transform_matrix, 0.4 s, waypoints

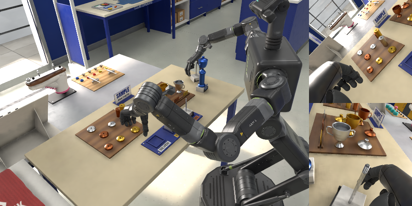R 334 -481 47, -16 30 -94, 89 47 0, 71, tips 15 5 124, 24 90 126, 6 90 126, -10 40 66, -21 40 59. L 517 400 300, 1 0 -100, -71 71 -1, 69, tips 15 -5 124, 21 -89 126, 4 -89 125, -12 -89 122, -28 -91 108. Base. Camera 306 1117 926, 16 -80 -58, -99 -16 -6
right matrix: -0.438 0.885 -0.157 0.334 0.833 0.465 0.299 -0.481 0.338 0.000 -0.941 0.047; gripper: 0.071; thumb: 0.015 0.005 0.124; index: 0.024 0.090 0.126; middle: 0.006 0.090 0.126; ring: -0.010 0.040 0.066; little: -0.021 0.040 0.059
left matrix: -0.709 -0.705 0.008 0.517 -0.705 0.709 -0.004 0.400 -0.003 -0.008 -1.000 0.300; gripper: 0.069; thumb: 0.015 -0.005 0.124; index: 0.021 -0.089 0.126; middle: 0.004 -0.089 0.125; ring: -0.012 -0.089 0.122; little: -0.028 -0.091 0.108
base: 0.000 0.000 0.000

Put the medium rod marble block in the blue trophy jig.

right matrix: -0.439 0.885 -0.155 0.327 0.833 0.465 0.300 -0.471 0.337 0.002 -0.941 0.028; gripper: 0.056; thumb: 0.015 0.015 0.124; index: 0.024 0.081 0.126; middle: 0.006 0.081 0.125; ring: -0.011 0.040 0.066
left matrix: -0.709 -0.705 0.007 0.517 -0.705 0.709 -0.005 0.400 -0.001 -0.009 -1.000 0.300; thumb: 0.015 -0.004 0.124; middle: 0.004 -0.088 0.125; little: -0.028 -0.091 0.109
